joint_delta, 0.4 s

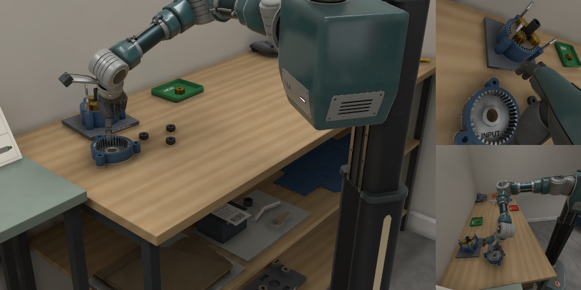R joints 73 75 -95 106 53 -92 131, 436 -437 78, 0 7 -100, -7 -100 -7, 96, tips 15 -33 110, 21 126 111, 4 127 111, -13 127 108, -30 122 88. Torso joints 745. Base. Camera 514 959 731, -23 -86 -45, -97 26 1

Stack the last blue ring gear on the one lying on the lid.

R547562550471527486366500t500500500i500500500m500501500r500500500l500501499 B500500500
